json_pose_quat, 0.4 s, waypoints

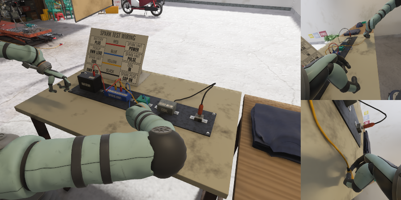R 527 -361 11, -20 -44 -88, 91 -42 0, 1, tips 15 28 91, 15 48 92, 6 37 54. L 422 166 121, -32 -41 -85, -78 62 0, 16, tips 14 -19 91, 14 -60 92, 5 -37 62. Base. Camera 101 -575 572, 66 49 -57, 60 -80 1
{"right": {"position": [0.527, -0.361, 0.011], "rotation": [0.136, 0.815, 0.523, -0.210], "gripper": 0.001, "thumb": [0.015, 0.028, 0.091], "index": [0.015, 0.048, 0.092], "middle": [0.006, 0.037, 0.054]}, "left": {"position": [0.422, 0.166, 0.121], "rotation": [0.242, 0.419, -0.867, 0.119], "gripper": 0.016, "thumb": [0.014, -0.019, 0.091], "index": [0.014, -0.060, 0.092], "middle": [0.005, -0.037, 0.062]}, "base": [0.000, 0.000, 0.000]}

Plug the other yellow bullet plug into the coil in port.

{"right": {"position": [0.542, -0.351, 0.075], "rotation": [0.083, 0.822, 0.544, -0.146], "gripper": 0.000, "thumb": [0.016, 0.044, 0.081], "index": [0.019, 0.032, 0.081], "middle": [0.006, 0.038, 0.053]}, "left": {"position": [0.421, 0.166, 0.121], "gripper": 0.017, "middle": [0.005, -0.036, 0.063]}}
